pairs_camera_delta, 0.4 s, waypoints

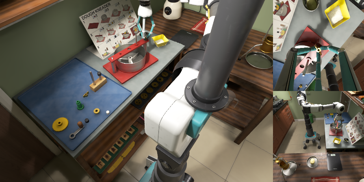R 54 -339 1162, 3 68 73, 76 46 -46, 12, tips 0 -13 199, 12 6 199, -10 5 199. Base. Camera 1677, -5 -63 -78

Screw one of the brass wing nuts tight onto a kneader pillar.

position x=-1 y=+0 z=+1 rotation rx=+0.1 ry=+0.0 rz=+0.0 grip=-12 thumb thumb_x=+0 thumb_y=+14 thumb_z=-5 index index_x=-15 index_y=-11 index_z=-7 middle middle_x=+16 middle_y=-12 middle_z=-7 | base forward=+0 left=+0 turn_left=+0.0
